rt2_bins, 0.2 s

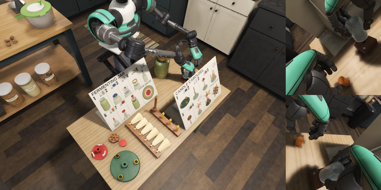R 546 25 89, 0 0 -100, 86 51 0, 29, tips 15 25 124, 22 70 126, 3 69 126, -12 63 122, -28 65 109. L 542 158 69, 0 0 -100, -87 49 0, 34, tips 15 -22 124, 21 -71 125, 4 -71 125, -12 -72 121, -27 -74 109. Base. Camera 729 -860 1040, -30 48 -82, 85 53 -1

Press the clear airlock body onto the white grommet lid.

0 124 127 163 128 128 123 217 128 128 128 128 128 128 128 128 128 128 128 128 128 128 128 128 128 128 128 128 128 166 128 128 128 128 128 128 128 128 128 128 128 128 128 128 128 128 128 128
